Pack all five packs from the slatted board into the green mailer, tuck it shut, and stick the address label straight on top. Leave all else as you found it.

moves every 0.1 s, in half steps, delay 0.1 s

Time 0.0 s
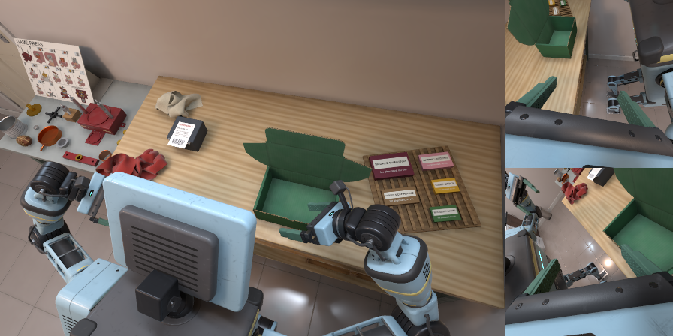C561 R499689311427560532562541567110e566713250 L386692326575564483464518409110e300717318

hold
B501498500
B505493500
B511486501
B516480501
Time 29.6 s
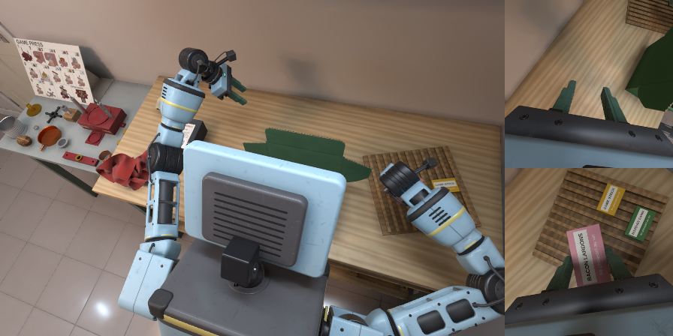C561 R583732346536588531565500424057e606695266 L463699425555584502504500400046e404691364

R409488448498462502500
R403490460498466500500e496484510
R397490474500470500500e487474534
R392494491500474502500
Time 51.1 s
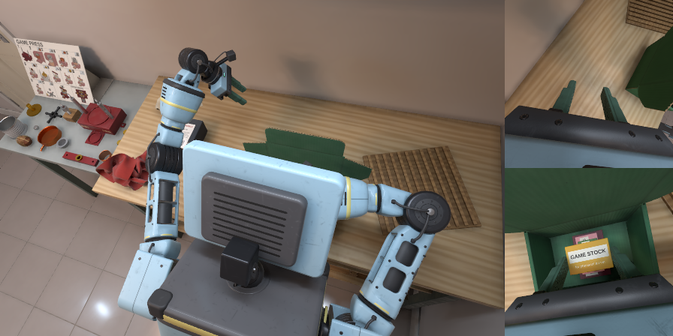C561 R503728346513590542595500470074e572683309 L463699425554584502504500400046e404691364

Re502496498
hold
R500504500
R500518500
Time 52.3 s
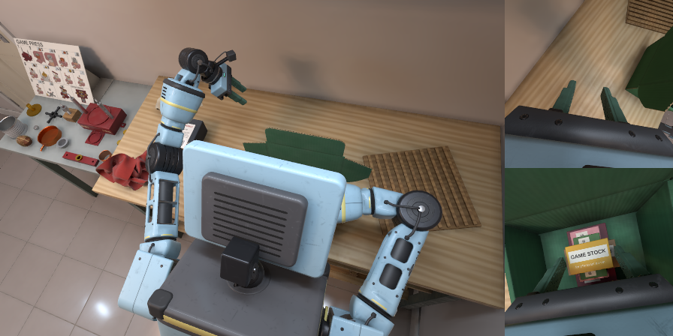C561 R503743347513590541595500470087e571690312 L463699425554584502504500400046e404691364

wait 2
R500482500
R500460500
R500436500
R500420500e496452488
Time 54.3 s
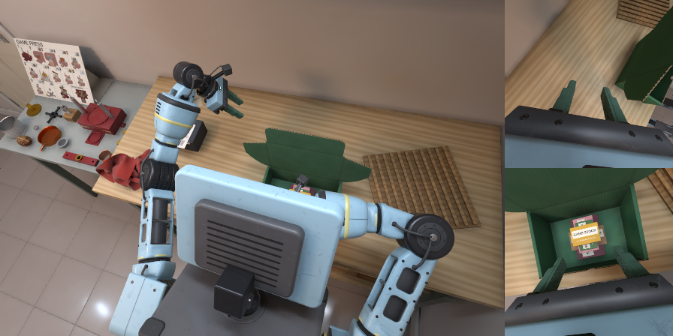C561 R499723329513590541595500470087e567679292 L459699408554584502504500400046e400691346

B447493501
B456494500
B467496500
B481498500
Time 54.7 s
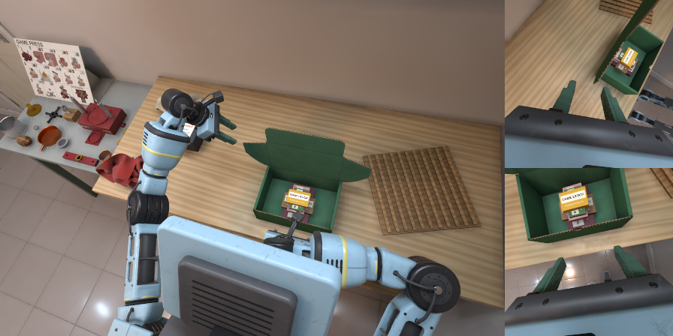C561 R495722305513590542595500470087e563679269 L455698384555584503504500400046e396691323

hold
hold
hold
hold
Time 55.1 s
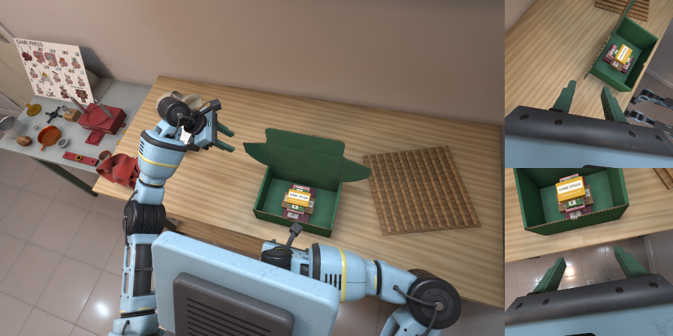C561 R494722301513590542595500470087e562679264 L454699380555584502504500400046e395691318

hold
hold
hold
R516496510500492500497 L506508502
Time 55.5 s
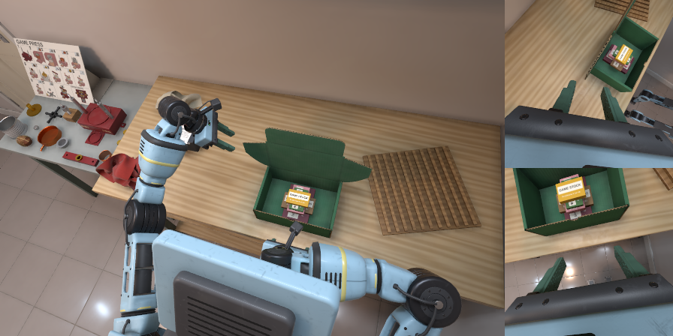C561 R494722301513590542595500470087e562679264 L454699380555584502504500400046e395691318

R536488519502482500500 L510514502500502500500
R559482533504474502493 L514516502
R575478542504466502488 L512514504
R581476544504462500500 L506510504
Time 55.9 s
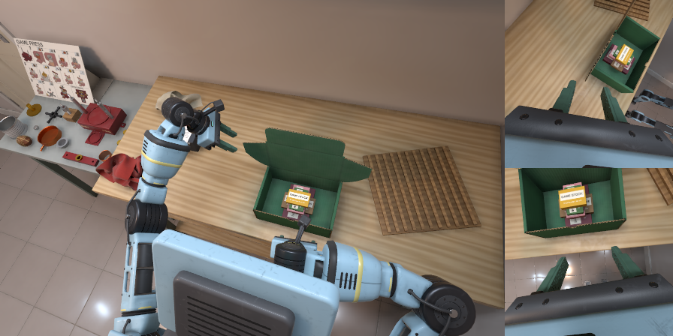C561 R501720306507590544598501482078e570681259 L456701380555584502503500400046e396692319

R581474544504460500493
R581474544504460500500
R581476544506460500494
R581474544506460502500
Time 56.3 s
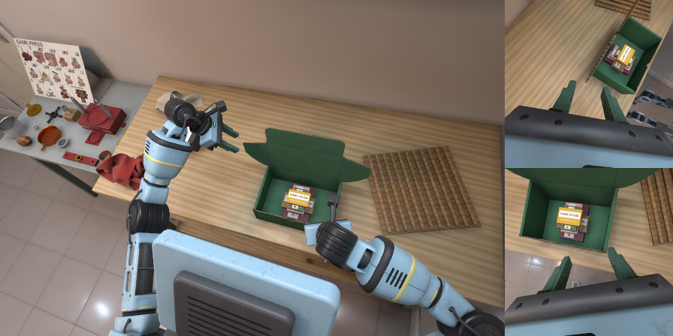C561 R519714316493588546599501512065e583687247 L456703381554584502503500400046e396692319

R581474544504462500494
R583476544504462500500
R581476544506460500495
R579476548506460500500
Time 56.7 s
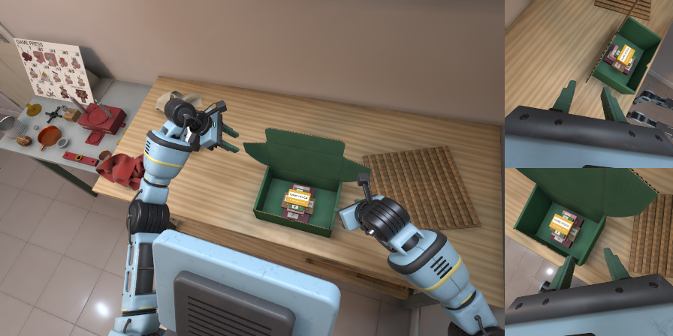C561 R537709325478587545591502541053e588692242 L457702381555584502503500400046e396692319

R573476550504462500500
R559480553504464500500 L500500500
R547482555504468500500
R537484553504472500500
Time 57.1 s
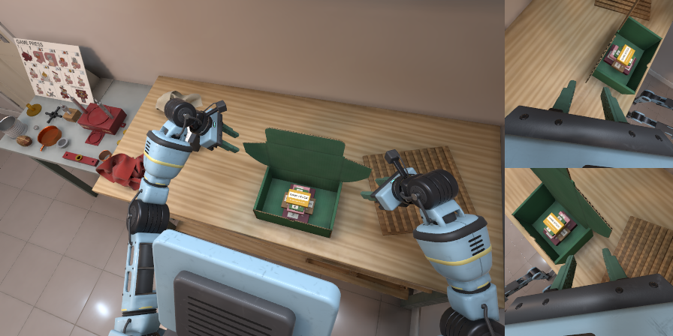C561 R553704337464585539575501566048e584692247 L457702381554584502503500400046e396692319

R529488547504478500497
R519494534502484498497
R508496516
hold
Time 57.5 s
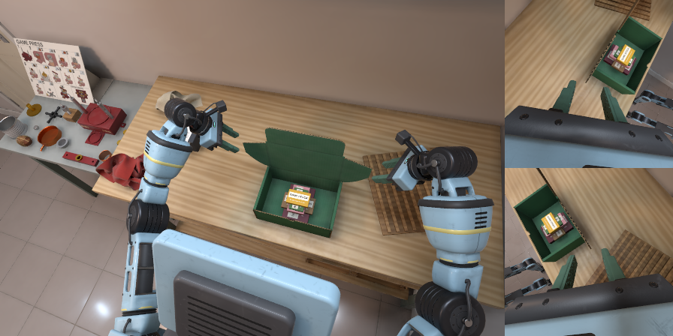C561 R560701346457584534562500578045e573687258 L457703381554584502503500400046e396692319

hold
R500500502500500500500
hold
hold
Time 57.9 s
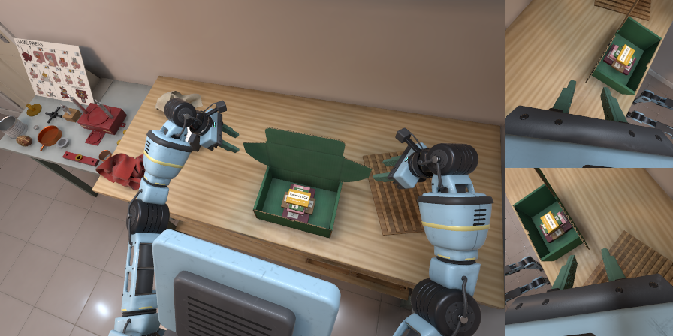C561 R560701347457584534562500579045e572687259 L457702381554584502503500400046e396692319

hold
hold
R492510504 L506514498
R482522508 L514530496
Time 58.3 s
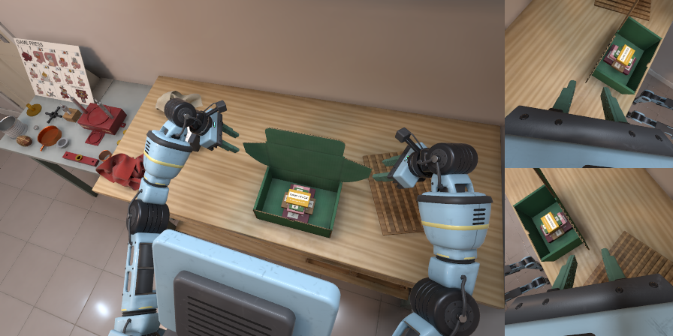C561 R560701347457584534562500579045e572687259 L457703380555584502503500400046e396692319

R474532513500498500500 L518542496
R474534515 L520546496
R476534515 L522542497
R482532512 L522536499
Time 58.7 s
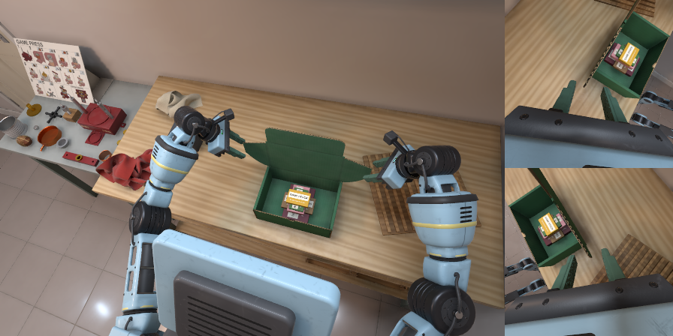C561 R554708350457584533561500579045e572690260 L461712379554584502503500400046e395699319

R486526510 L520530500
R488522506500500500475 L516524498500502500474
R484512494 L510514488
R482504482500500500462 L503504476500500500460
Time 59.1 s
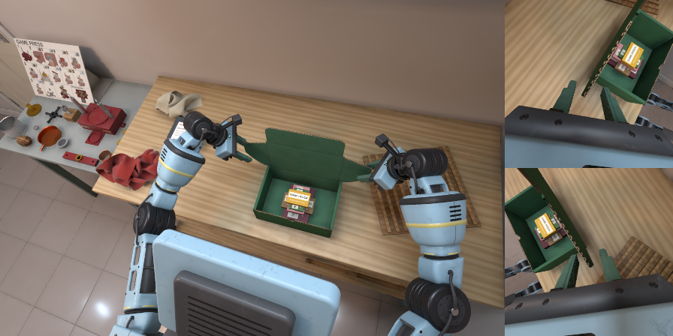C561 R551714352457584533561500579031e571694261 L465718379554584501502500400038e396703320

R481500474e525502477 L499500470500498500469
R481500476 L501500470
R492500486 L500500482
hold
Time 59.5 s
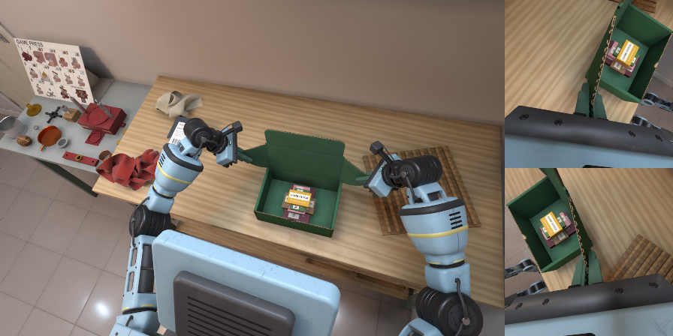C561 R548714347457584534561500579002e576695257 L465718373554584502503501400003e391706319

R496500500
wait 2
R492500498500508502500 L504500494498494500500
R490500494500518502500 L504500488498484500500
R486500490500526502500 L506500482498472500500
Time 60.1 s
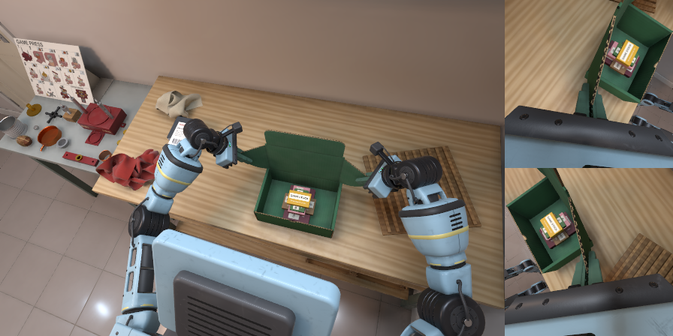C561 R547714346458584534563500577002e577695256 L465718373554584503505500400002e390707319

R482500488500534502500 L505500478498464500500
R480500486502538502500 L507500478498462500500
R478500489500538500500 L509500478498462500500
R478500491500538502500 L511500478498460500500
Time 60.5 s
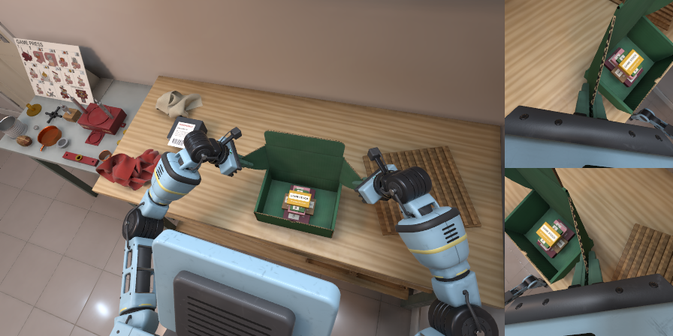C561 R545714344468584544581500559002e582695250 L465718369552584517530501405002e384710318

R478500491500538502500 L511500478498460500500
R476500493500538500500 L513500478498462500500
R476500495502538500500 L516500480498462500500
R476500495504538500500 L518500480500462498500
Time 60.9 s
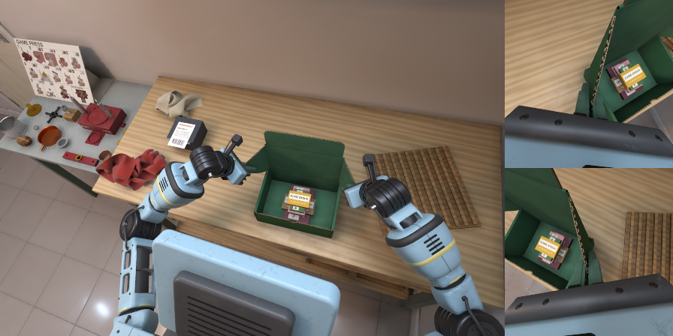C561 R540714342483584552595500531002e583693249 L467718364544584532558501419002e382710318

R474502495506538500500 L517502478502462498500
R474504493510538500500 L517504476506462496500
R472506493514538500500e490486508 L517508476508462494500
R472508493514538500500 L519508478510462492500
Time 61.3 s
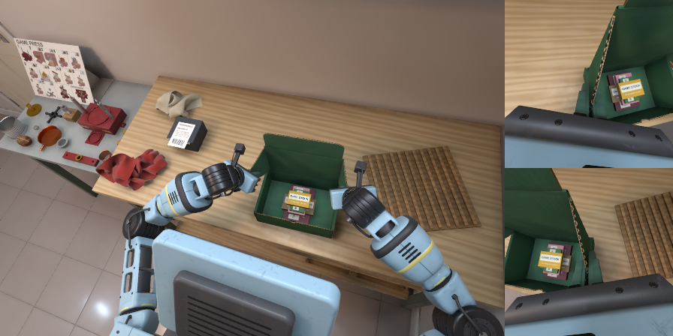C561 R536715340501582558600499501002e582691250 L470719360533581548580502441002e385710318

R474508495514536500500 L519510478510462492500
R476508497514532500500 L518510480510468492500
R480508496514526500500 L516510482510476490500
R484512492518516498500 L510514484514486490500
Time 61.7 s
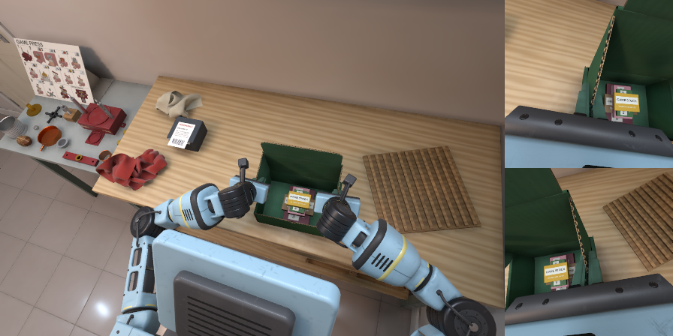C561 R531716338518575564596500472002e578689254 L474721355522574563594501466002e391711319

R490516488524504493500 L504518484520496490500e486514498
R492520486526498491500 L500522484524502491500e472510497
R494522486526496489500 L498524484524504491500e472514495
R494522486524494489500 L496526486524506491500e468518495
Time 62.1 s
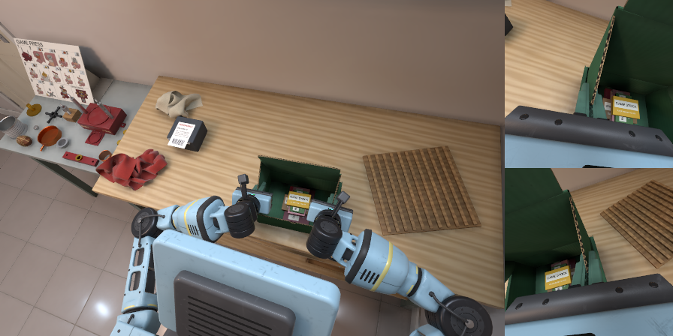C561 R529720336526562574594502465002e579692254 L474724352521561576596500473003e390713319

R496524488524494487500 L496526486524508493500e472528493
R498518492518494490500 L498522488518508494500e478526493
R498514494512494492500 L500518492510506496500
L502512494504504498500
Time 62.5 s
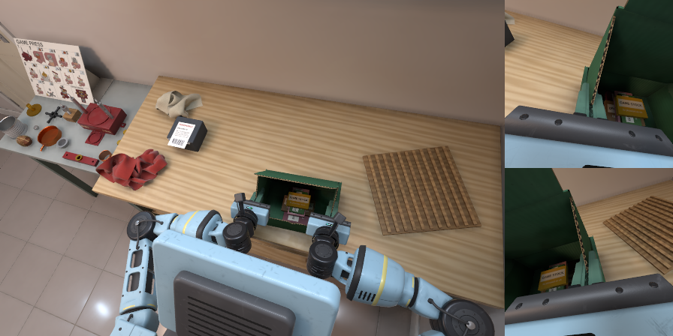C561 R528724333527545585595502469002e582698251 L472728350526544586596501471003e384718317

L504508496498504498500
hold
hold
R500500500500500500500 L504506496
hold
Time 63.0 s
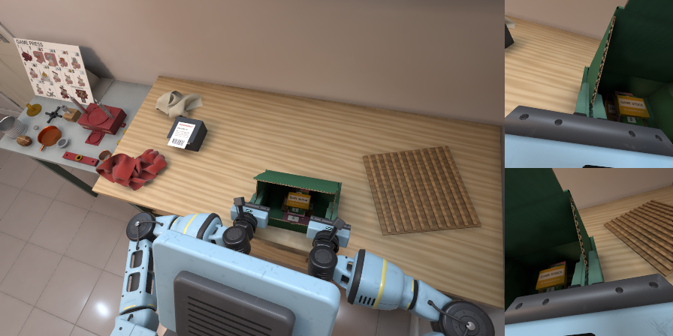C561 R528725332527541587595501469002e582699251 L472729350527541587595501470003e383719317

hold
hold
R500500500500500500500
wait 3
R500500502500500500526
hold
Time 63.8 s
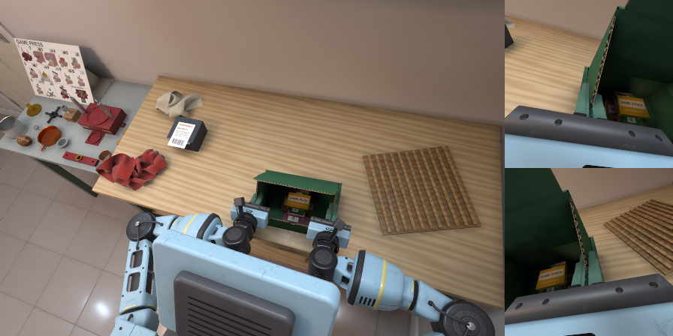C561 R528725332527541587595502469002e583699250 L472729350527541587595501470003e383719317

hold
hold
R498500496498498498500
R494500482498492498500
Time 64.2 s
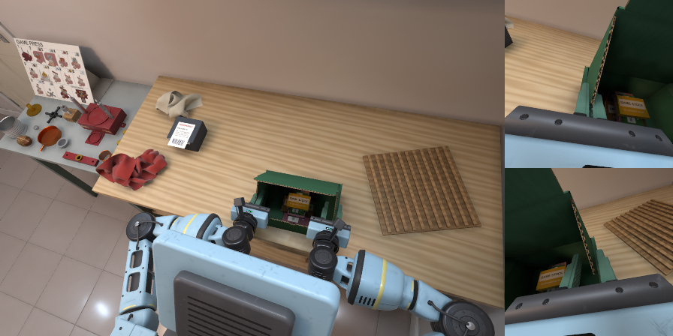C561 R528725332527541587595502469028e583699251 L472729349528541587595501469003e383719317

R487500466498484498500
R485498452498480498500
R489488448496476496500
R503464460490468490500e537468435
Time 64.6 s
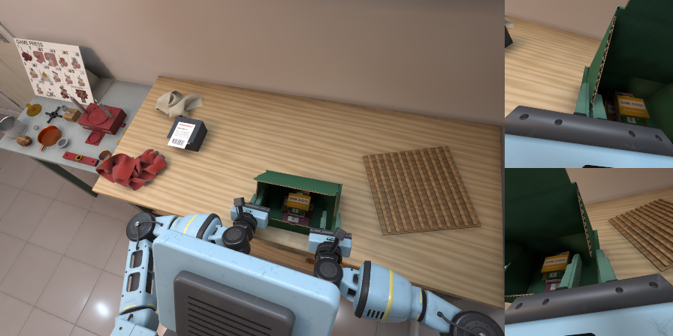C561 R526725324517543589598499482028e586699246 L472729349528541587595501469003e383719317

R519442476484464484500e538450419
R528430483482462480500e530450421
R528428485481460478500e520460432
R526424489482460480500e513460444
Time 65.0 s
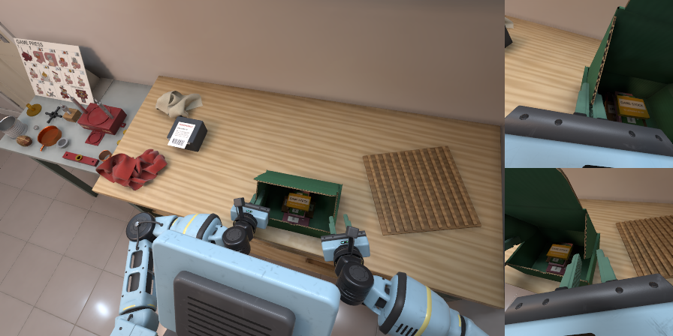C561 R530712318499552585599486510028e594691230 L473729349528541587595501469003e383719317

R526428495482460480503
R522430507481460478500
R514432520481460478507
R509436536479460478500
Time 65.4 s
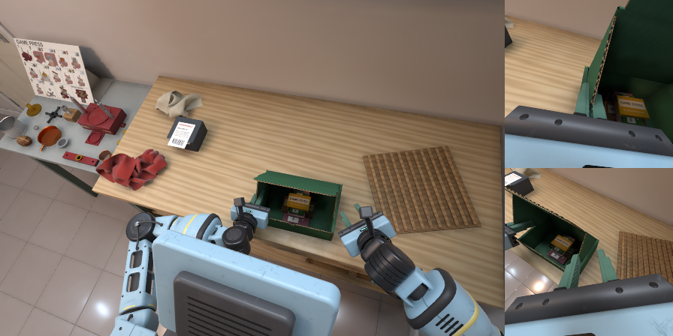C561 R535696318483565575587475541035e595683222 L473729349528541587595501469003e383719317

R505438550479460478505
R501440558481462478500
R499444562484464480510
R487456560486466482500
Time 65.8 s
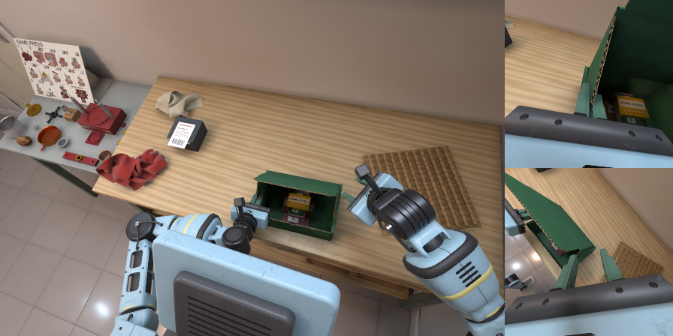C561 R536682329474578557566471569047e586674236 L473729349528541587595501469002e383719317

R473466559486468482500
R455478555488472482512
R429494552490476486500
R411508546492480488512
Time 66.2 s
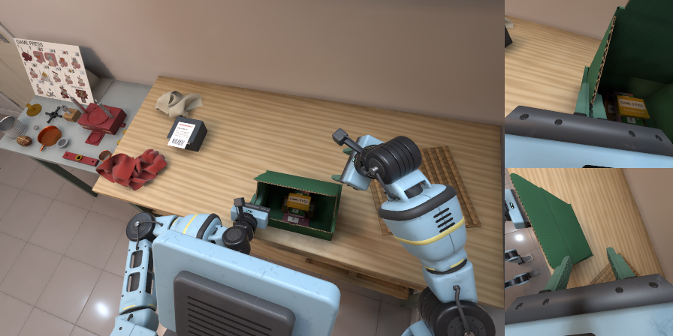C561 R527675341472587541544473586062e567667254 L473729349528541587595501469002e383719317

R405516542494484490500
R415518536496488492506
R435514528496490492500
R458510517498492494500
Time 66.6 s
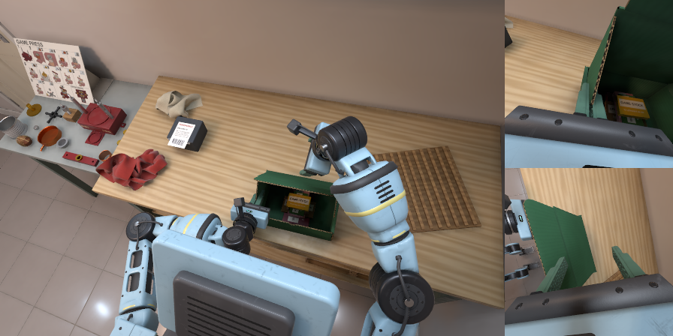C561 R508679350473590533531475592080e546665266 L473729349528541587595501469002e383719317

R480504508
R498502502500500500500
R502500500
hold
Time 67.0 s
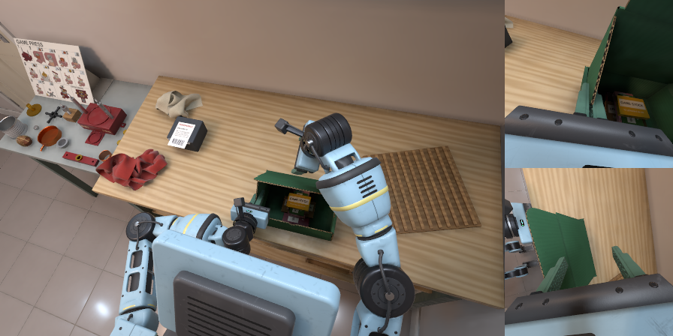C561 R504679351474591532528476593080e538665269 L473729349528541587595501469003e383719317

R498502498
R498506490
R498510480
R495514472
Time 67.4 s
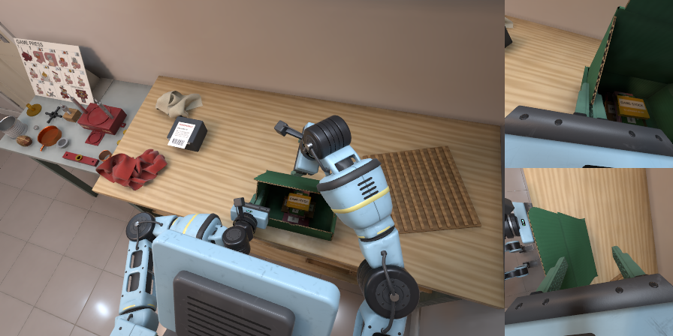C561 R503680350474591532528476593080e540665268 L473729349528541587595501469003e383719317

R493514472500498502500e540500483
R493512476
R493512478
R494514480498500500500
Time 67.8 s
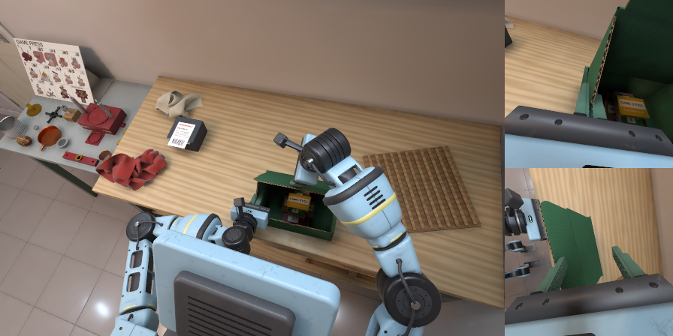C561 R502683344473591532528475593080e549665265 L473729349528541587595501469003e383719317

R496516480
R496522480496498500500
R494526480
R496530482
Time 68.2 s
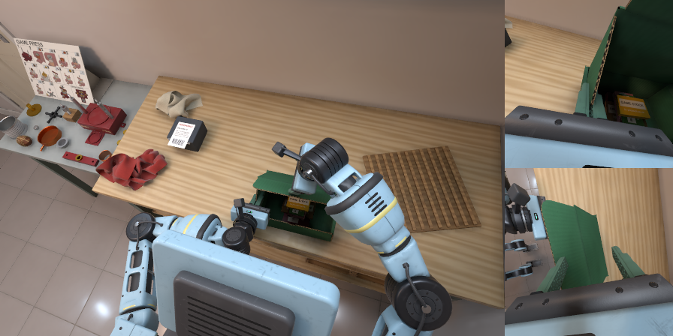C561 R501687339473591531527477593079e553667263 L473730349528541587595501469003e383719317

R496532484498500500500
R498534488496500500500
R498536492496500500500
R500538496494500500500
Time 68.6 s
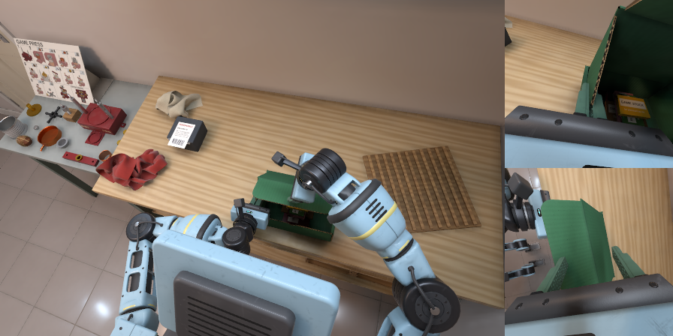C561 R500693336473592529528478594080e557669262 L473730349528541587595501469003e383720317

R500538500492500502500
R502538502490498502500
R502538504490498502500
R504538508490500502500
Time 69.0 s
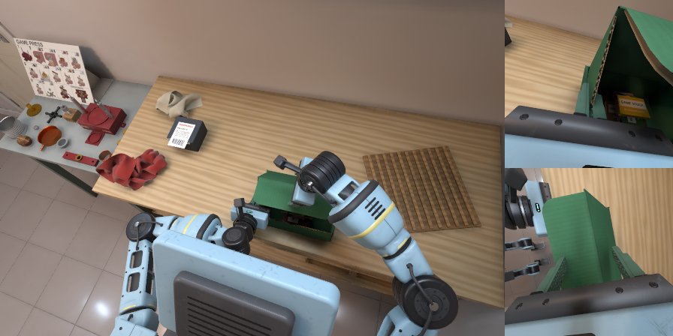C561 R500700336471593523528485595080e558673264 L473730349528541587595501469002e383719317

R504536510490500502494
R504534512490500502500
R504532514490500502486
R504532512490500502500
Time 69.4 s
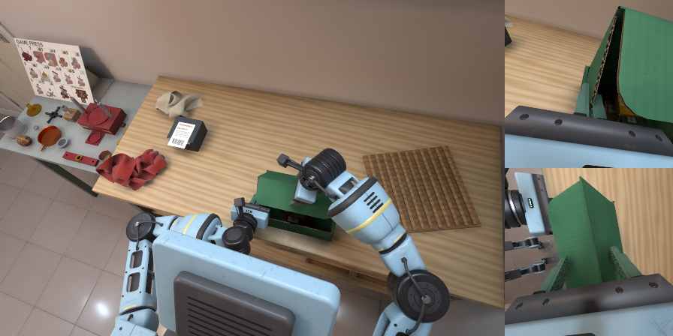C561 R500707337468594515528494596068e557677266 L473729349528542586595501469003e383719317

R504528512492500502491
R504528512492500500500
R502526508
R500522506496500500500
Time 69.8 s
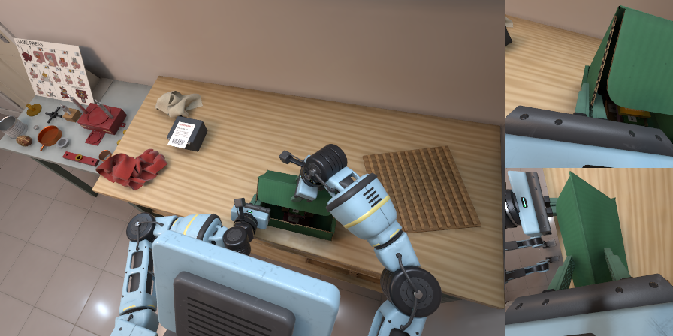C561 R501709339467594511528498596054e555679268 L473730349528542587595501469003e383720317

R500520504
hold
hold
L500498502498502498526
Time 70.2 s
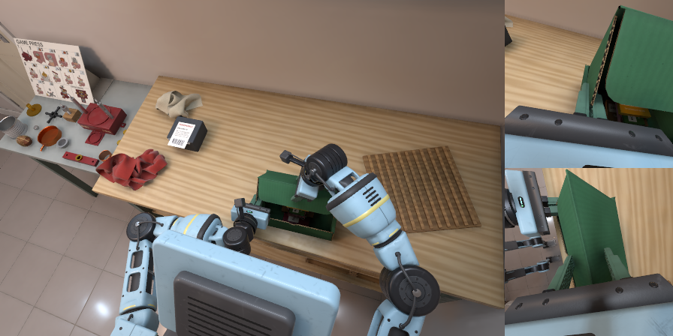C561 R501710340467594511528499596054e555680269 L473730349528542587595501469003e383720317

hold
hold
hold
L500504498
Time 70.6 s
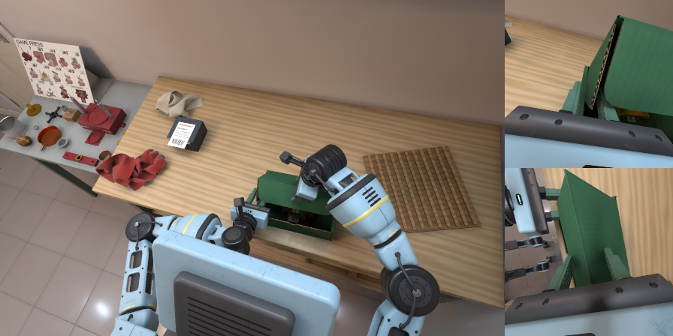C561 R501711340467594511528499596054e555680269 L473729349528542586595500468029e383719317

L496502482498506500500
L491500466498512500500
L483496456500518500500
L473496459502520502503
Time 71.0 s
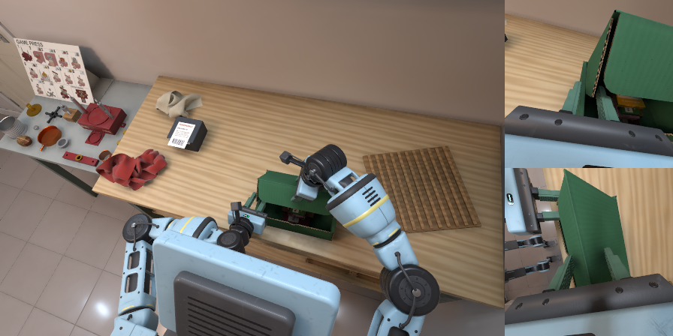C561 R501711340467594510528499596054e555680269 L471729344534542584593500462029e380720316

L450496497504516508500
R500508502 L429496540506514516504e399474466
R500512498504500498500 L417496560508516520500e391466455
R498518494512500496500 L417496562508516520504e397470448
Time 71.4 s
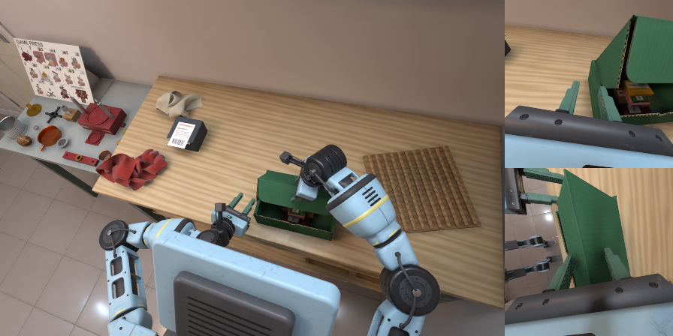C561 R501711339467594511528499596054e555680269 L459728346541542581587509451034e364717311

R496524488520500494500 L419496562511518522500e409474444
R496530484524500491500 L419496564513520526504
R496532482526500491500e541498471 L418498566515522530500
R496534484528500491500 L420500566515524532503
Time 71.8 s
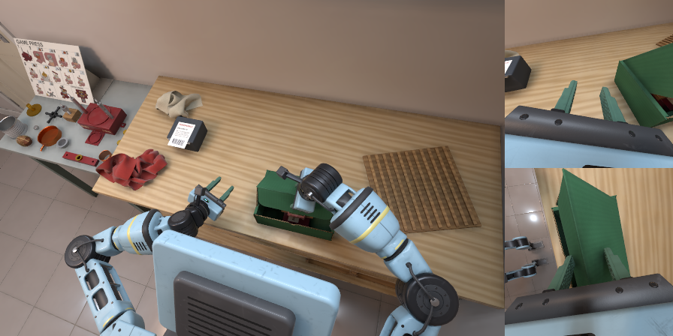C561 R500716336472592526528482594054e562680265 L441727359545544578575529441042e344711299

R496534486528498491500 L422500566517524534500
R496534486526498491500 L421500564517524534504
R498534488526500491500 L421502564517526534500
R498532490526500493500 L423502562517526534504e484484480
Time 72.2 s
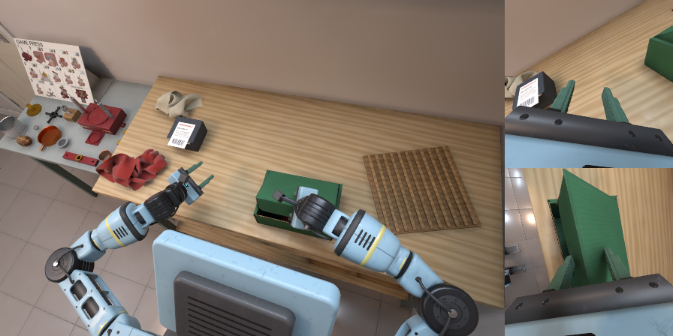C561 R499722333478586546526460588054e569681259 L423727373548546575553553434049e334707290

R498528492520498494500 L427502562517524534500e490482488
R498522494516498494500 L431500558515522532503e498484498
R500516496510500496500 L429502556515522532500
L429502556515524532500
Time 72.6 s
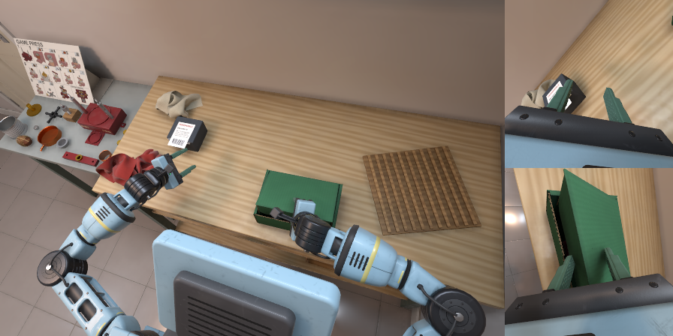C561 R498728331482579559524446581055e573682257 L407728387549550571526570434056e332704287

L431502558515524532504
L429502558517524532500
L431502556517524532500
L443502545513518526500
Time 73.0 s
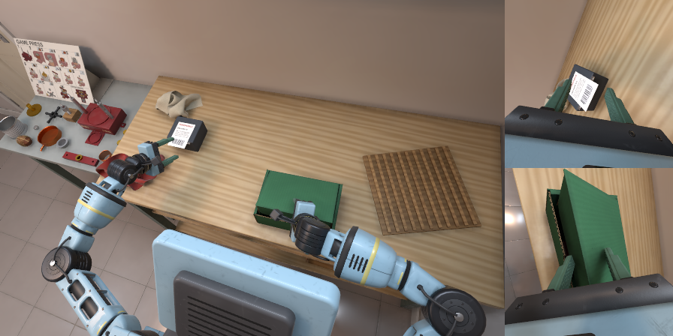C561 R498728331482579559524445580055e573682257 L390728399550553568496580440060e334704290

L463502531508512518500
L482502514504506510500
hold
hold
